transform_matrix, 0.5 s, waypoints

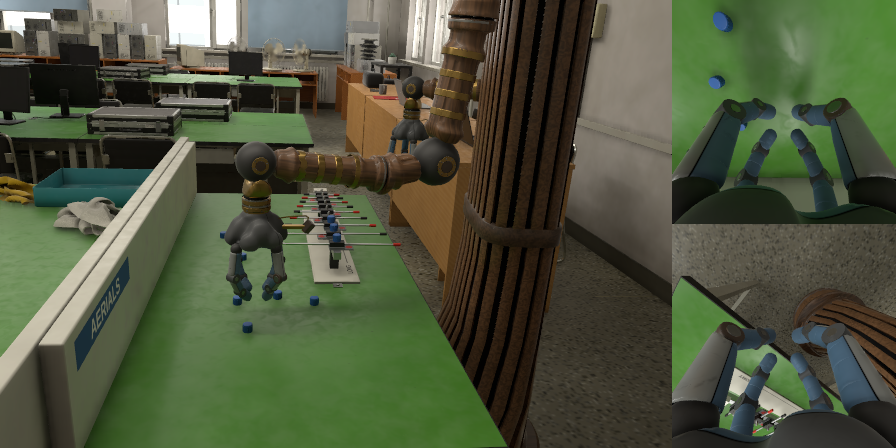R 123 -480 164, 0 0 -100, -13 99 0, 39, tips 0 -29 179, 29 0 179, 0 29 179, -29 0 179. L 521 411 82, -1 -1 -100, -80 61 0, 39, tips 0 29 178, 29 0 179, 0 -30 179, -29 0 178. Base. Camera 339 1572 624, 1 -95 -31, -100 -3 4
right matrix: -0.992 -0.129 -0.001 0.123 -0.129 0.992 -0.003 -0.480 0.001 -0.003 -1.000 0.164; gripper: 0.039; thumb: 0.000 -0.029 0.179; index: 0.029 0.000 0.179; middle: 0.000 0.029 0.179; ring: -0.029 0.000 0.179
left matrix: -0.606 -0.795 -0.005 0.521 -0.795 0.606 -0.013 0.411 0.014 -0.004 -1.000 0.082; gripper: 0.039; thumb: 0.000 0.029 0.178; index: 0.029 0.000 0.179; middle: 0.000 -0.030 0.179; ring: -0.029 0.000 0.178
base: 0.000 0.000 0.000

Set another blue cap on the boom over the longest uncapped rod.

right matrix: -0.992 -0.129 -0.001 0.124 -0.129 0.992 -0.003 -0.480 0.002 -0.002 -1.000 0.164; thumb: 0.000 -0.030 0.179; index: 0.030 0.000 0.179
left matrix: -0.605 -0.796 0.002 0.536 -0.796 0.605 0.000 0.453 -0.002 -0.002 -1.000 0.041; thumb: 0.000 0.028 0.178; index: 0.029 0.000 0.178
